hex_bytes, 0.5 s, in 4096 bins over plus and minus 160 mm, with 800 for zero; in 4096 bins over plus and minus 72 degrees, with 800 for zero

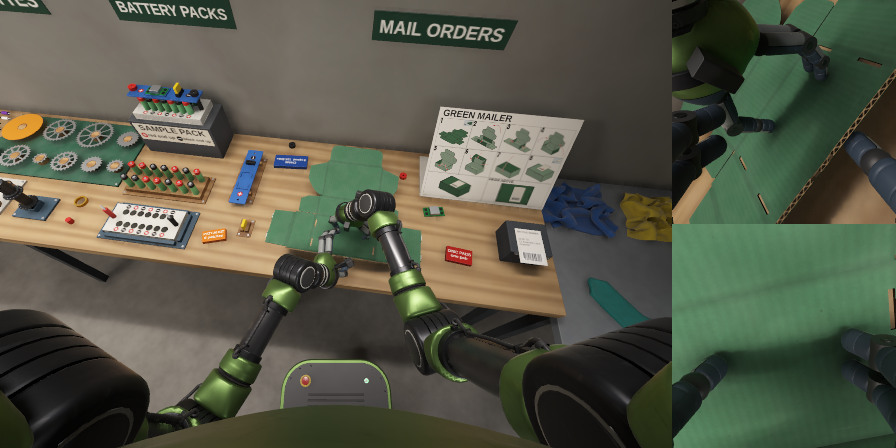R 49 858 469, 6 99 13, 96 -2 -28, 78, tips 0 -48 145, 12 47 147, -12 47 146. L 12 791 375, 33 49 81, 41 70 -59, 81, tips 0 51 145, 12 -47 147, -12 -47 147. Base. Head 0 60. Camera 878, 0 87 50, 100 0 0

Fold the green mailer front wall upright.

8008008008008008007F48008008008008008008008008007457518F38D681A4915CF8007EA8088007FB80D8007FB80D800800800800800
